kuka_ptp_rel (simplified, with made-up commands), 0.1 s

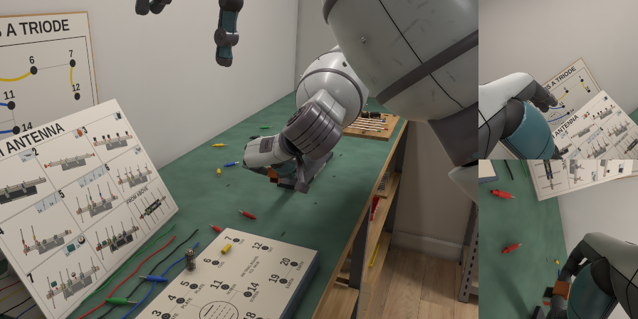R joints 96 -9 -106 81 35 -116 68, 639 184 96, 7 -74 -67, 100 7 2, 9, tips 26 36 133, 26 76 135, 8 55 82. L joints 34 58 28 114 69 -78 1, 625 547 452, 42 -7 -91, -89 16 -42, 119, tips 21 14 152, 30 -130 154, 6 -130 154. Torso joints 508. Base. Camera 286 1056 498, 42 -83 -37, -89 -45 0

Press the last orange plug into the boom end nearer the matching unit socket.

R: GRIP(0.0)
R: SET_middle({middle_x 0.0, middle_y 0.0, middle_z -1.3})
